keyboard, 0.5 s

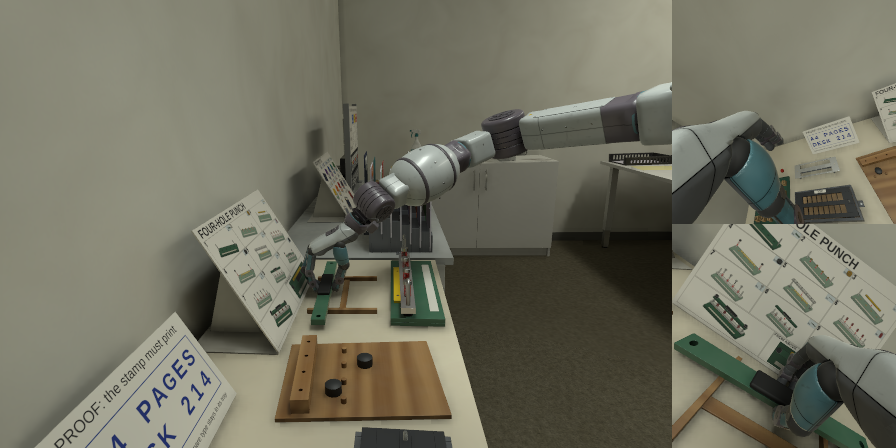R -47 447 1041, -7 100 0, -99 -7 8, 27, tips 21 34 153, 34 80 155, 9 81 154. L 110 -110 402, 0 100 0, 98 0 20, 119, tips 22 14 152, 30 -130 154, 6 -130 154. Camera 479, -1 26 96, 100 4 0

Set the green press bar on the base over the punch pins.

R> d51 r55 s1 e1 x15
